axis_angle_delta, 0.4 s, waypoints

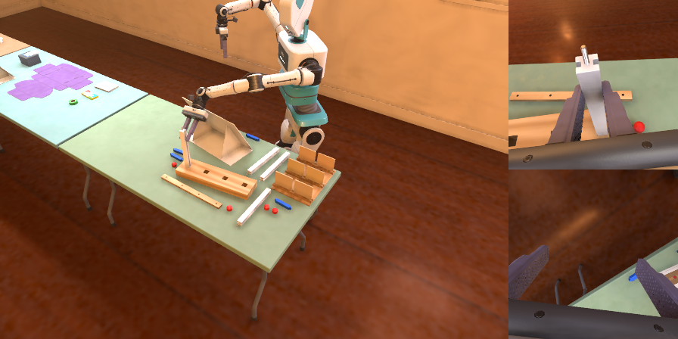R 429 -401 364, 0 0 -100, 0 100 0, 128. L 741 310 226, 49 65 -58, 80 -61 0, 25. Base. Camera 694 1839 1334, -15 -73 -66, -98 20 1

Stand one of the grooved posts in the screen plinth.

right position: 0.0 0.1 0.0; rotation: 0.97 -0.21 -0.15 0.2
left position: 0.0 0.1 -0.2; rotation: 0.68 0.43 -0.59 0.2; gripper: 6.9
base: -0.1 0.0 0.0
